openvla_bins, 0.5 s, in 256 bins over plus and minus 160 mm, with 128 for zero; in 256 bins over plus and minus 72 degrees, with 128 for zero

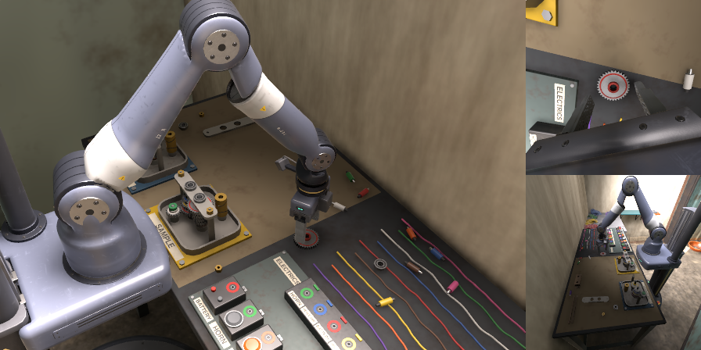R 102 116 1209, -1 74 67, 46 -59 66, 69. Base. Camera 939, 1 -75 -67

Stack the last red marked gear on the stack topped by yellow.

128 141 140 128 128 128 160 128 128 128
